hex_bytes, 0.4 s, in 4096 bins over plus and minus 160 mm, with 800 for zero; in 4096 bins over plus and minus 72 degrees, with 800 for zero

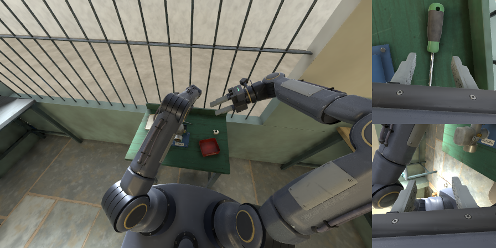R 128 383 383, -86 51 -2, 51 86 10, 55. L -31 659 610, -35 93 13, 35 0 94, 55. Base. Head 9 52. Camera 1534, 0 79 61, 100 0 0

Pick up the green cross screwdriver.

8008008008008008007F27BC7F3B4B7F68038137F2800800800800800
